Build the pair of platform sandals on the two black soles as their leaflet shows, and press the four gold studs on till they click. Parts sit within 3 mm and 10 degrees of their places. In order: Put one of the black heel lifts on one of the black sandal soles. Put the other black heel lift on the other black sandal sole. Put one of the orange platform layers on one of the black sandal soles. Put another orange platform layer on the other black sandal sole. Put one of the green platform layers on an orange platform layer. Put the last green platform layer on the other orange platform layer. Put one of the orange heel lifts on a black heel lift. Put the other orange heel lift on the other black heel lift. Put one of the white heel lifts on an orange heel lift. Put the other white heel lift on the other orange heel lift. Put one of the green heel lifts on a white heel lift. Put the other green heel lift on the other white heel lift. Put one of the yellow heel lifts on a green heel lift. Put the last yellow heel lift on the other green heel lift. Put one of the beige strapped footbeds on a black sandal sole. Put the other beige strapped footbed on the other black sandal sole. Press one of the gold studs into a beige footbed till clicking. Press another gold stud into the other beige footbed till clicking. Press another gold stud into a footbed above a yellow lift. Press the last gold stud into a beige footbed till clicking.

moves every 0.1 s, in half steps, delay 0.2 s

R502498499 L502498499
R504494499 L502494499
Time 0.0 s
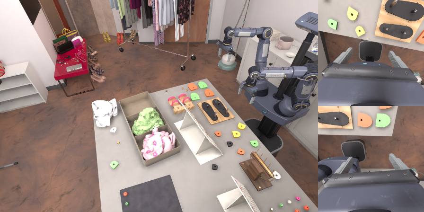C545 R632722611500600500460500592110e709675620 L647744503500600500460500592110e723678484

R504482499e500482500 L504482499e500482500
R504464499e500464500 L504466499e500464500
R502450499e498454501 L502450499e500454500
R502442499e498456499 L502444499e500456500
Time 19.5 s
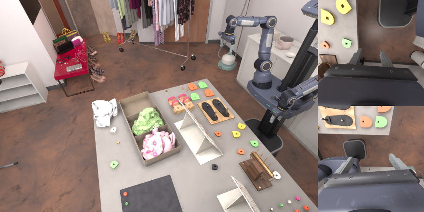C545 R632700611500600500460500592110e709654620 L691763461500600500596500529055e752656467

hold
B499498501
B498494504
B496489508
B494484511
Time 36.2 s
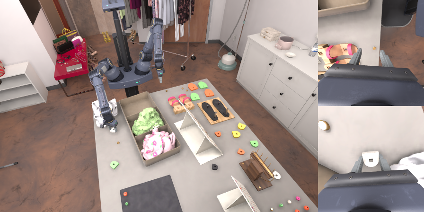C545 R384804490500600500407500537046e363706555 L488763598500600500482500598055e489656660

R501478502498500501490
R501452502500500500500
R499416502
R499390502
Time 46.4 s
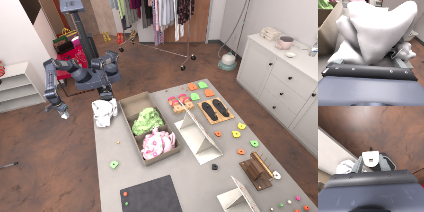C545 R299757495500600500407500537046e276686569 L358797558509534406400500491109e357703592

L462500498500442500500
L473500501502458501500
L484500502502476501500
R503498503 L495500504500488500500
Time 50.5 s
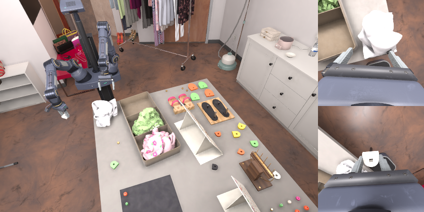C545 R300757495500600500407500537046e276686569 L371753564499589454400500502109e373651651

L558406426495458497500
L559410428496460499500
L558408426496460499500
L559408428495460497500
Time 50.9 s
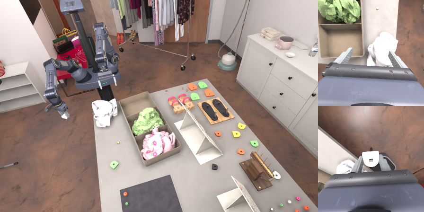C545 R300757495500600500407501537046e276686569 L384731546515589456405500468109e367652645

L551418436497466497500
L547426443497470497500
L534446459497478497500
L520466476498486499500
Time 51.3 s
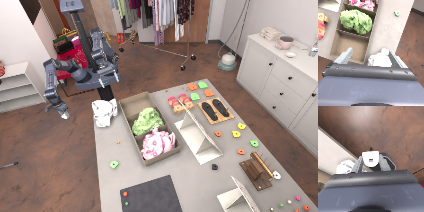C545 R300757495500600499407501537046e276686569 L396712530527588460418500443109e363659631

L510482491
L504494499498498499500
L501498502
hold
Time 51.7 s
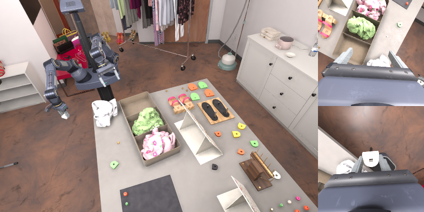C545 R300757495500600500407501537046e276686570 L401704524533587463425500434109e363664622

hold
hold
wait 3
R496498522 L500506521503510503460
R490498546 L499516542506524507460
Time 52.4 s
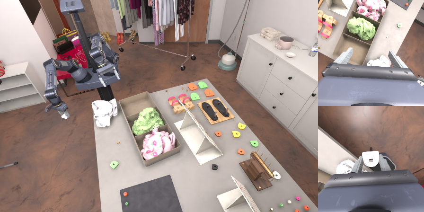C545 R300757495500600500407500537046e276686570 L401704524534586462425500434109e363664622

R481494582 L498530575511544509460
R476494608 L497542601515562510460
R473496626 L497552617519572509465
R471498628 L498552621522574506500
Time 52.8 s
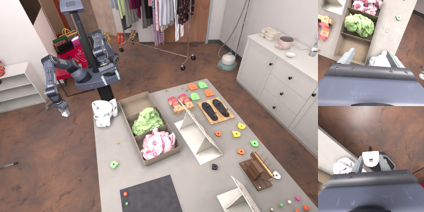C545 R297757503500600499407501537046e272678576 L401708531524589462415500448090e368658631

R469500629502500501500 L499554623524576504500
R469500629 L499552623523576500500
R470500631 L500554627524576497500
R469500629 L502552626523574494500
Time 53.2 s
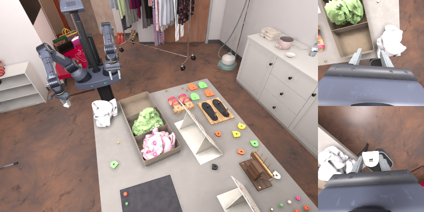C545 R292757530500600499407501537046e262663594 L400719556500595469400500498055e383652650

R472500616 L504552626522576490500
R477498596 L506548619520574488500
R483498567 L507544606517566487500
R489500544 L507538593515556487500
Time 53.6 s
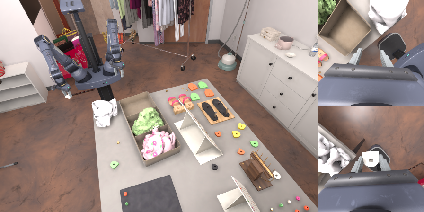C545 R286757556500600499407501537046e253655614 L401731582493599487414500552055e391652664

R496500522 L506526565510538491500
L502516539505524495500
L501506518503512495500
hold
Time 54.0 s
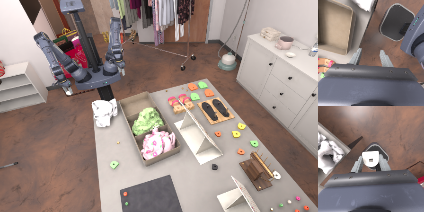C545 R283757566500600500407500537046e250654622 L403739601498600499442500581055e396653675

hold
hold
L499500502
hold
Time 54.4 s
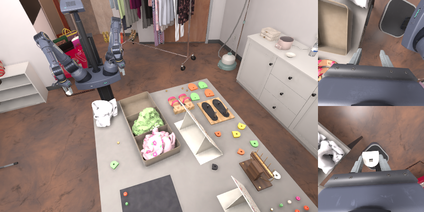C545 R283757566500600500407500537046e250654621 L403740603500600500446500584055e396654676

B500502500
B500505500
B500510500
B501515500
B501518500
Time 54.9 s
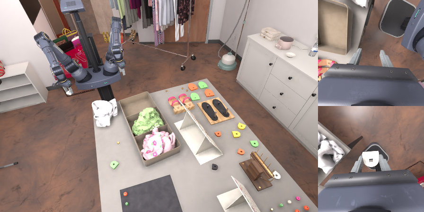C545 R285757566500600500407500537046e251654622 L404740604501600501446500584055e397654676

B501522500
B501526500
B501531499
B501534499
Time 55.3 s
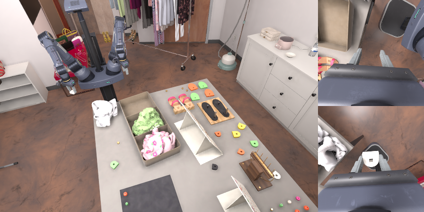C545 R291757568500600500407500537046e258654624 L411740605500600501446500584055e404654678

B501538500
B501542500
B501545500
B502549500
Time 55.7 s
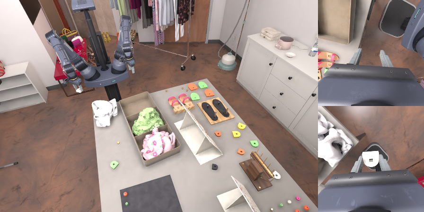C545 R305757572500600500407500537046e271654628 L424740609501600501446500584055e418654682

B502551500
B502555499
B502559499
B502561500
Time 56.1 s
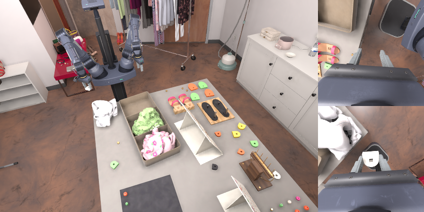C545 R327757578500600500407500537046e291654633 L446740615501600501446500584055e437654687

B502564500
B502565499
B502567499
B502569500
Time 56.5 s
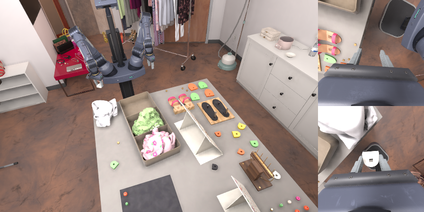C545 R352757585500600500407500537046e316654640 L472740622500600501447500585055e462654694

B503573500
B503573499
B503575499
B502575500
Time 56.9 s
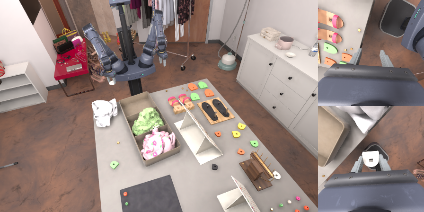C545 R377757592500600500407500537046e344654648 L496740629500600501447500585055e490654702

B502577500
B503578499
B503579499
B503577499
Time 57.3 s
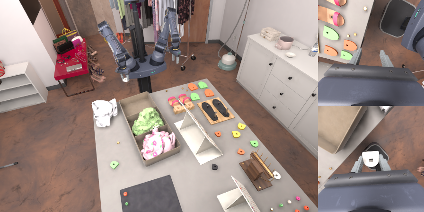C545 R411757601500600500407500537046e374654656 L531740638501600501447500585055e521654710

B502579500
B502577500
B503579499
B503577499
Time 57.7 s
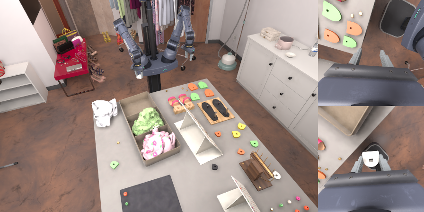C545 R444757610500600500407500537046e406654665 L563740646500600501447500585055e553654718

B503577500
B502575500
B502573499
B502572499
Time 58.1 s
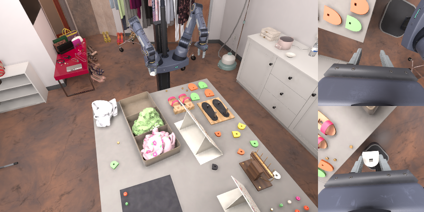C545 R475757619500600500407500538046e438654673 L595740655500600501447500585055e585654727

B503571499
B503568500
B502567500
B502565500
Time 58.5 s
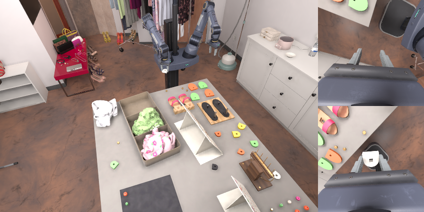C545 R504757626500600500407500538046e467654681 L624740662500600501447500585055e614654734

B502561499
B502560499
B502555500
B502553500
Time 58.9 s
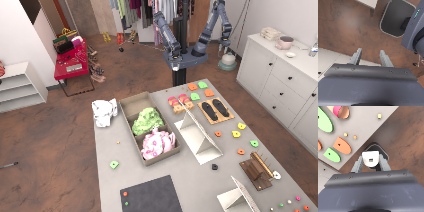C545 R530757633500600500407500538046e494654688 L650740669500600501447500585055e641654741

B502549500
B501546499
B501542499
B501539500
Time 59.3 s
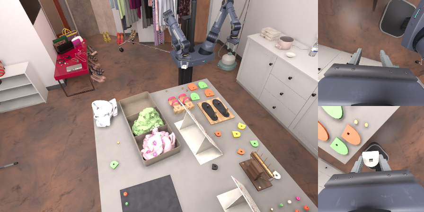C545 R551757639500600500407500538046e516654694 L671740675500600501447500585055e663654747

B501535500
B501532500
B501528500
B501524500
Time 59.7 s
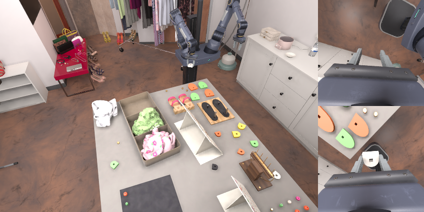C545 R565757643500600500408500538046e532654699 L685740678500600501448500585055e679654751

B501519500
B501515500
B500511500
B500507500
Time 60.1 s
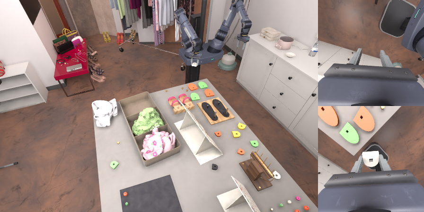C545 R576757645500600500408500538046e542654701 L696740681500600501447500585055e689654754

hold
hold
hold
hold
